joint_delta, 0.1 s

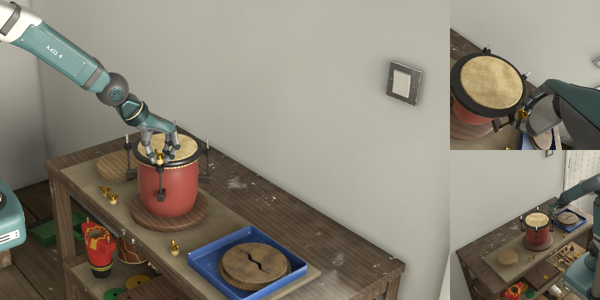R joints 15 1 132 10 0, 493 -98 239, 0 0 -100, 97 -25 0, 12, tips 14 31 124, 24 57 125, 6 59 125. Torso joints 619. Base. Camera -288 -1314 1029, 56 68 -47, 78 -62 2

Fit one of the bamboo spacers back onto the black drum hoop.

R500509505485500488t501510497i499495498m500496499 B500500500
